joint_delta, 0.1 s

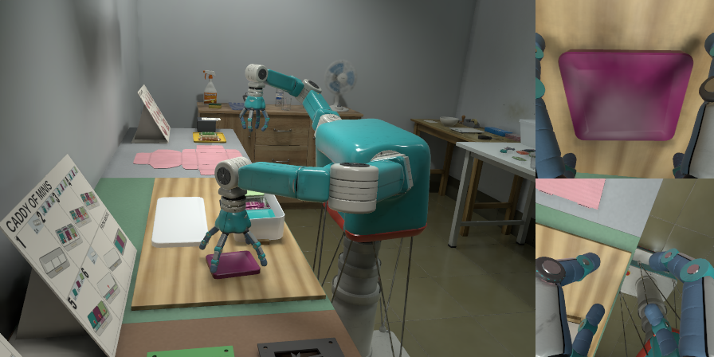R joints 105 111 -73 117 117 -104 -122, 332 -442 993, 1 0 -100, -90 43 0, 64, tips 0 -39 123, 38 0 123, 0 38 123, -39 0 123. L joints 86 75 -76 104 -82 84 -77, 476 329 818, -1 0 -100, -56 -83 0, 126, tips 0 86 115, 86 0 115, 0 -86 115, -85 0 115. Torso joints 284. Base. Camera 569 1295 1323, -17 -94 -30, -99 16 5

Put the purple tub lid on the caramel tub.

R500500500500500500500501t500500500i500500500m500501500r500500500 L487497496502489486498500t500500500i500500500m500500501r499500500 B500500500
